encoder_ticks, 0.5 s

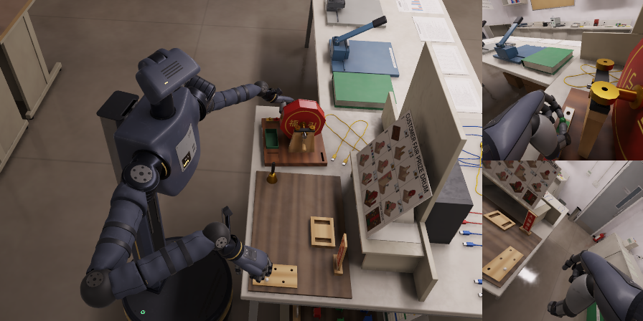R joints 73 82 -67 131 71 -66 37, 449 -293 324, 0 0 -100, 97 25 0, 46, tips 15 5 125, 15 88 125, 6 44 74, -10 40 66, -21 39 59. L joints -21 38 48 69 70 -43 6, 329 716 54, 48 -27 -84, -50 -87 0, 2, tips 17 -34 106, 19 -58 107, 7 -44 65, -10 -42 57, -22 -41 52. Torso joints 755. Base. Camera 620 -974 1535, -21 66 -73, 95 32 2
2879,2985,1286,3535,2859,1300,2468,46,15,5,125,15,88,125,6,44,74,-10,40,66,-21,39,59,1804,2476,2596,2828,2850,1557,2118,2,17,-34,106,19,-58,107,7,-44,65,-10,-42,57,-22,-41,52,755,0,0,2048

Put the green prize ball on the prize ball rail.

2879,2985,1286,3535,2859,1300,2468,46,15,5,125,15,88,125,6,44,74,-10,40,66,-21,39,59,1817,2465,2588,2802,2862,1572,2083,0,17,-36,105,19,-55,106,7,-44,64,-10,-42,57,-21,-41,53,755,0,0,2048
